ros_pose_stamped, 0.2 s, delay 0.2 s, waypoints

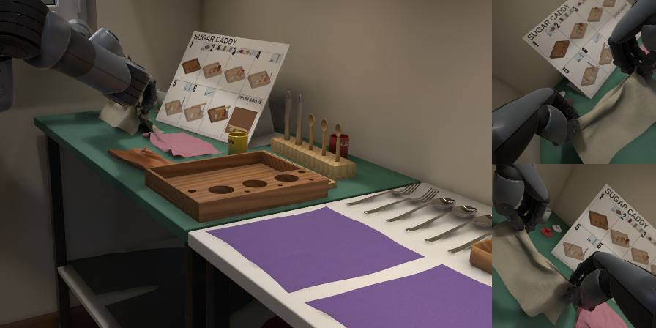R 647 91 871, 6 -1 -100, 99 -16 6, 0, tips 19 44 121, 25 59 123, 6 51 126, -13 49 121. L 709 252 879, 5 -2 -100, -88 46 -5, 0, tips 19 -50 118, 25 -61 126, 6 -54 124, -13 -51 121. Base. Camera -591 -1311 1264, 74 61 -29, 64 -77 2
right_pose: {position: {x: 0.6465, y: 0.0906, z: 0.8709}, orientation: {x: 0.760, y: 0.649, z: 0.020, w: 0.024}}
right_gripper: {position: 0.0000}
right_thumb: {thumb_x: 0.0192, thumb_y: 0.0440, thumb_z: 0.1209}
right_index: {index_x: 0.0246, index_y: 0.0586, index_z: 0.1230}
right_middle: {middle_x: 0.0056, middle_y: 0.0509, middle_z: 0.1258}
right_ring: {ring_x: -0.0127, ring_y: 0.0486, ring_z: 0.1213}
left_pose: {position: {x: 0.7089, y: 0.2519, z: 0.8789}, orientation: {x: -0.518, y: 0.855, z: -0.020, w: 0.015}}
left_gripper: {position: 0.0000}
left_thumb: {thumb_x: 0.0194, thumb_y: -0.0501, thumb_z: 0.1179}
left_index: {index_x: 0.0248, index_y: -0.0614, index_z: 0.1256}
left_middle: {middle_x: 0.0056, middle_y: -0.0537, middle_z: 0.1238}
left_ring: {ring_x: -0.0129, ring_y: -0.0510, ring_z: 0.1212}
base: {forward: 0.0000, left: 0.0000, turn_left: 0.000}

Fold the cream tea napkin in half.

right_pose: {position: {x: 0.6628, y: 0.0856, z: 0.8814}, orientation: {x: 0.760, y: 0.648, z: 0.031, w: 0.035}}
right_thumb: {thumb_x: 0.0222, thumb_y: 0.0727, thumb_z: 0.1047}
right_index: {index_x: 0.0236, index_y: 0.0424, index_z: 0.1159}
right_middle: {middle_x: 0.0056, middle_y: 0.0363, middle_z: 0.1179}
right_ring: {ring_x: -0.0128, ring_y: 0.0486, ring_z: 0.1213}
left_pose: {position: {x: 0.7224, y: 0.2507, z: 0.8893}, orientation: {x: -0.517, y: 0.855, z: -0.031, w: 0.023}}
left_thumb: {thumb_x: 0.0215, thumb_y: -0.0711, thumb_z: 0.1056}
left_index: {index_x: 0.0228, index_y: -0.0358, index_z: 0.1142}
left_middle: {middle_x: 0.0056, middle_y: -0.0443, middle_z: 0.1186}
left_ring: {ring_x: -0.0131, ring_y: -0.0519, ring_z: 0.1212}
